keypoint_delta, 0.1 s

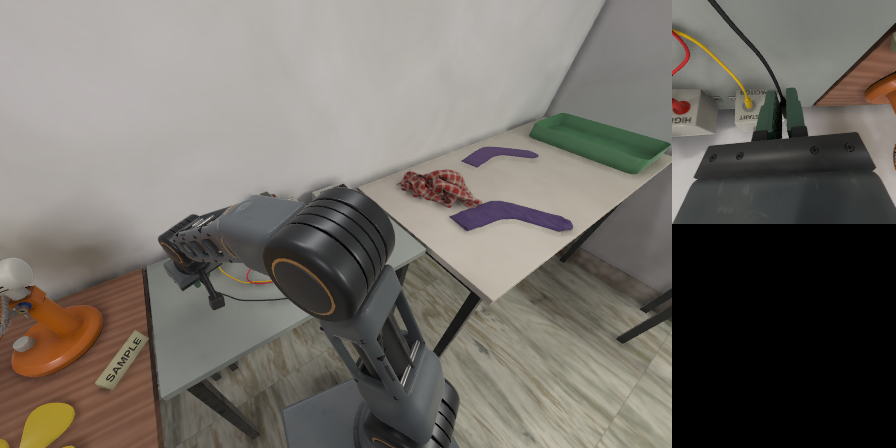R -327 507 363, -34 91 23, -61 -3 -79, 10. Base. Camera 589, 0 68 73, 100 0 0

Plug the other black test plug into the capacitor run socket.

R475507526535513472541513494 B500500500
